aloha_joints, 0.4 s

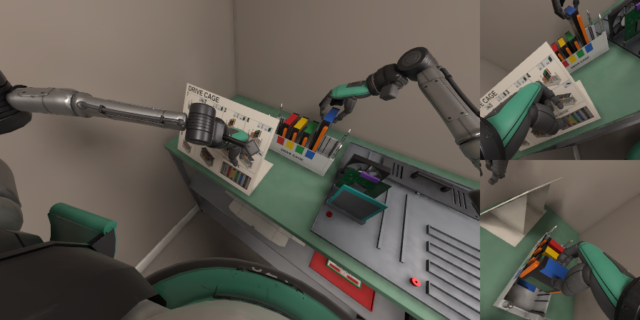R joints 69 28 -47 61 82 -75 -48, 624 -142 229, 8 3 -100, 39 92 6, 21, tips 15 29 124, 23 64 125, 7 64 125, -10 43 56, -22 42 51. L joints 100 61 -111 135 48 -62 72, 396 121 179, 0 0 -100, -97 26 0, 9, tips 15 -30 124, 15 -63 125, 7 -44 75, -10 -41 66, -22 -39 59. Torso joints 360. Base. Head 17 49. Camera 88 22 563, 61 19 -77, 28 -96 -1
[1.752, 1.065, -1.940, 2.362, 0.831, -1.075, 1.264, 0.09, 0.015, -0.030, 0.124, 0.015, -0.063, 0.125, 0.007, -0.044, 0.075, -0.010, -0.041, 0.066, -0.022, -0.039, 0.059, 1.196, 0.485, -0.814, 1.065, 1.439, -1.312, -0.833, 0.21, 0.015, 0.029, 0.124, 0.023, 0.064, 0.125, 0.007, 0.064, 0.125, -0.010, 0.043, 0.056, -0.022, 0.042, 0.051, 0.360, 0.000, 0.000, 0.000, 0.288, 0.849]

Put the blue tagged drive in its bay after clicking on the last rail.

[1.753, 1.067, -1.940, 2.365, 0.829, -1.076, 1.265, 0.09, 0.015, -0.031, 0.125, 0.015, -0.063, 0.126, 0.007, -0.044, 0.075, -0.010, -0.041, 0.065, -0.021, -0.039, 0.059, 1.203, 0.452, -0.811, 0.979, 1.453, -1.321, -0.875, 0.06, 0.016, 0.052, 0.116, 0.022, 0.054, 0.122, 0.006, 0.052, 0.119, -0.010, 0.042, 0.056, -0.021, 0.042, 0.051, 0.360, 0.000, 0.000, 0.000, 0.287, 0.847]
